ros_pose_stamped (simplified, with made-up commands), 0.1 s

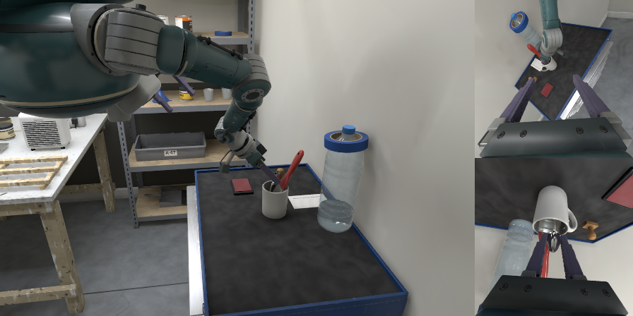R 449 -216 124, 55 -34 -76, 54 84 2, 28. L 321 31 350, 19 -71 -68, -94 8 -34, 80. Camera -323 -647 600, 73 54 -42, 59 -80 1
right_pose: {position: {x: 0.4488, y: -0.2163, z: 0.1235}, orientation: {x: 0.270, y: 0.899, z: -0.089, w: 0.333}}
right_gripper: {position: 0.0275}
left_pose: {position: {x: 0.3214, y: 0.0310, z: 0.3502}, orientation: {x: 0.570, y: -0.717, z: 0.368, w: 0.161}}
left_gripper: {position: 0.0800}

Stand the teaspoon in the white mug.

right_pose: {position: {x: 0.4489, y: -0.2159, z: 0.1227}, orientation: {x: 0.269, y: 0.899, z: -0.088, w: 0.333}}
right_gripper: {position: 0.0425}
left_pose: {position: {x: 0.3214, y: 0.0310, z: 0.3502}, orientation: {x: 0.570, y: -0.717, z: 0.368, w: 0.162}}
